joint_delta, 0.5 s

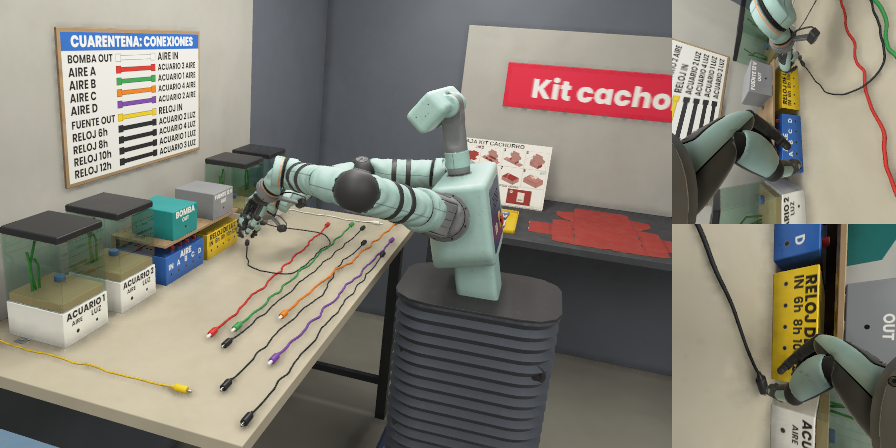R joints 103 17 -88 54 68 -75 55, 710 4 859, 28 -51 -82, 88 48 0, 9, tips 12 24 105, 13 55 106, 6 37 62. L joints 115 93 -96 114 96 -53 14, 567 300 993, 29 30 -91, -71 71 0, 8, tips 13 -25 104, 13 -55 106, 5 -37 63. Torso joints 163. Base. Camera -112 1672 1501, 29 -91 -30, -94 -32 7

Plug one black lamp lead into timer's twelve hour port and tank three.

R497460448471463488528501t500500500i500500500m500500499 L498499499499498502500500t500500500i500500500m500500500 T501
